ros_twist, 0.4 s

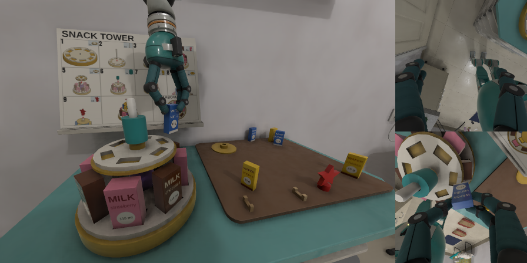R 479 -183 225, -14 0 -99, 30 -95 -4, 24, tips 0 -21 145, 12 25 147, -12 15 145. L 312 325 322, 0 0 -100, 0 -100 0, 126, tips 0 75 145, 12 -74 147, -12 -74 147. Base. Head -35 18. Camera 184 -53 265, 78 -54 -31, -57 -82 0

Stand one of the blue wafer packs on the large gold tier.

right_twist: {linear: {x: 0.066, y: 0.065, z: 0.038}, angular: {x: -0.02, y: 0.20, z: -1.23}}
right_gripper: {position: 0.010}
right_thumb: {thumb_x: 0.000, thumb_y: -0.004, thumb_z: 0.000}
right_index: {index_x: 0.000, index_y: 0.003, index_z: 0.000}
right_middle: {middle_x: 0.000, middle_y: 0.000, middle_z: 0.000}
left_twist: {linear: {x: 0.000, y: 0.000, z: 0.000}, angular: {x: 0.00, y: 0.00, z: 0.00}}
left_gripper: {position: 0.126}
left_thumb: {thumb_x: 0.000, thumb_y: 0.000, thumb_z: 0.000}
left_index: {index_x: 0.000, index_y: 0.000, index_z: 0.000}
left_middle: {middle_x: 0.000, middle_y: 0.000, middle_z: 0.000}
cmd_vel: {linear: {x: 0.000, y: 0.000}, angular: {z: 0.000}}
head: {pan: 0.00, tilt: 0.00}
